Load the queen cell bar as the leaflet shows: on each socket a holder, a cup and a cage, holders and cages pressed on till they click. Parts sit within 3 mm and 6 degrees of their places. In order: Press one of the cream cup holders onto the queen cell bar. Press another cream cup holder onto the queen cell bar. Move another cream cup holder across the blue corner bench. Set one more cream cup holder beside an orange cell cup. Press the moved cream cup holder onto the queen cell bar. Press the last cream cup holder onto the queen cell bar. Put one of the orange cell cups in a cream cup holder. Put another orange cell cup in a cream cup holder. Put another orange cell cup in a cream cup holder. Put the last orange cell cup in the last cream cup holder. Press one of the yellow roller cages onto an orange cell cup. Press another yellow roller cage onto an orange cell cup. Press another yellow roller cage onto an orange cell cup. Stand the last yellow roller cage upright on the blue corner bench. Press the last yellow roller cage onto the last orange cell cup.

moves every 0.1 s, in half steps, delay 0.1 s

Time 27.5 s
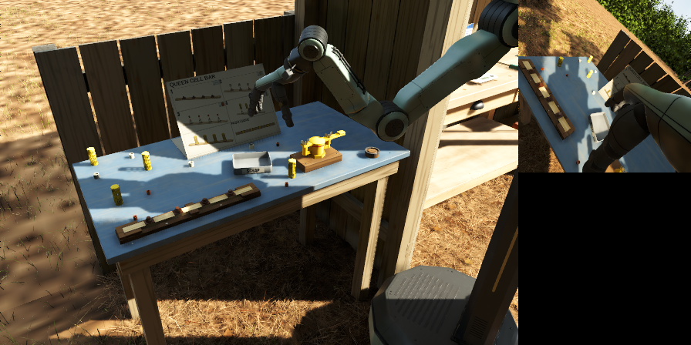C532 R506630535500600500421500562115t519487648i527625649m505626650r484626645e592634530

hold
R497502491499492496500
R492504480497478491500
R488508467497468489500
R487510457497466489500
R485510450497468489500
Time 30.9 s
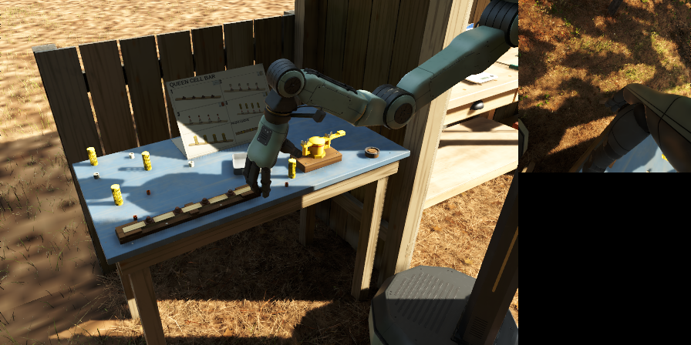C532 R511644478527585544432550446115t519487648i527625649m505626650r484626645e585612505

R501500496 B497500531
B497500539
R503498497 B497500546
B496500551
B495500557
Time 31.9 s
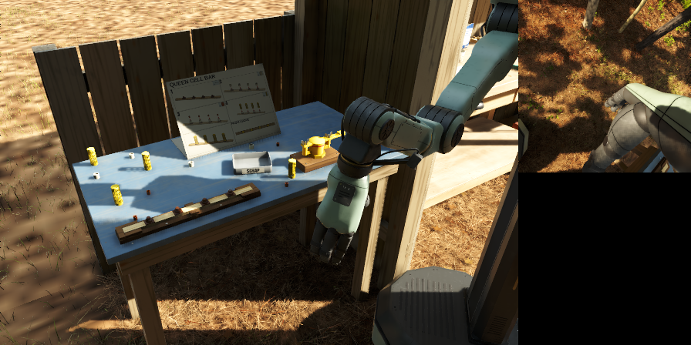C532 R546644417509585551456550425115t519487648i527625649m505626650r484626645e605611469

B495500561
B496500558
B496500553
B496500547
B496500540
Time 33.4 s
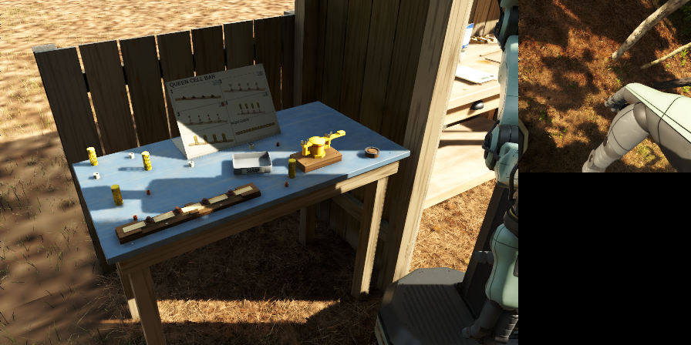C532 R596644375491585551484550415115t519487648i527625649m505626650r484626645e634611444

B517500472
R491502503 B524499458
R487502504 B528499451
B528499453
B524499461
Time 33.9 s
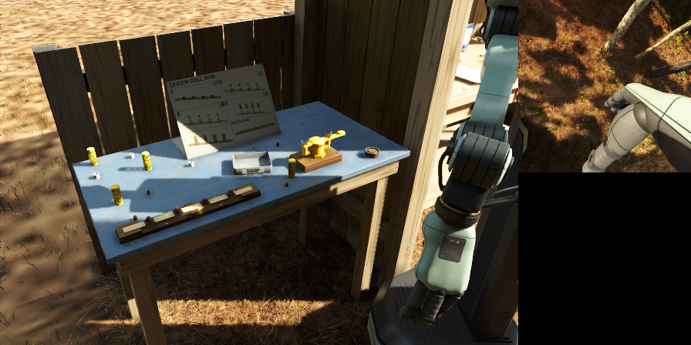C532 R569644387497585552474550417115t519487648i527625649m505626650r484626645e615611451

B516499474
R509498497 B506500489
R510498496 B501500495
B500500491
B500500482
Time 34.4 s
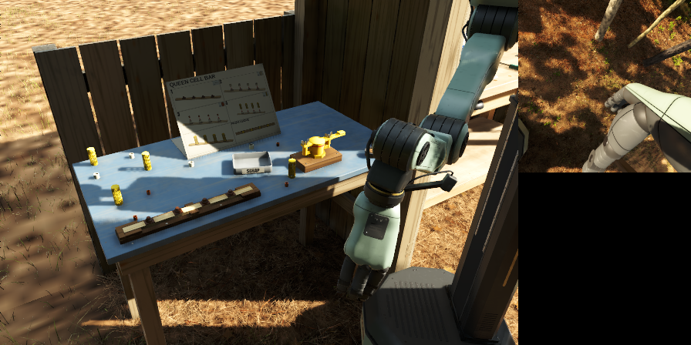C532 R550644398502585552467550420115t519487648i527625649m505626650r484626645e601611458

B500500473
R494500506 B500500466
B500500459
B500500454
B500500448
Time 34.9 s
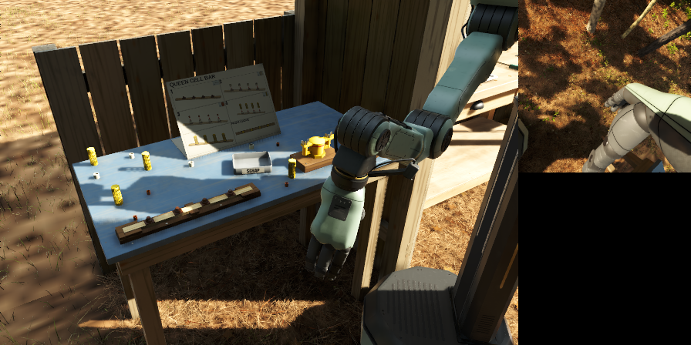C532 R536644413507585552458550424115t519487648i527625649m505626650r484626645e593611467

R497500503 B500500444
B500500440
B500500437
B500500435
B500500434
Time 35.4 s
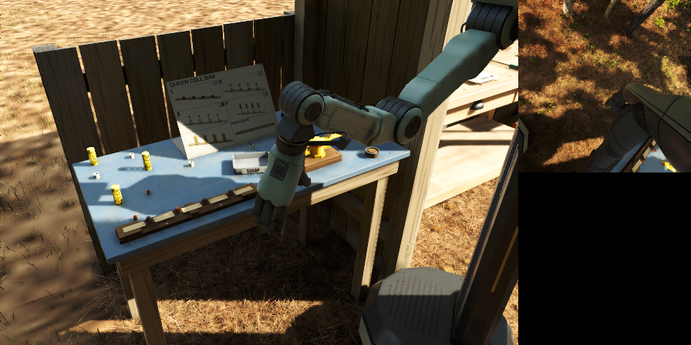C532 R513644446519585549443550435115t519487648i527625649m505626650r484626645e581611486

B500500434
B500500435
B500500437
B500500439
B500500443
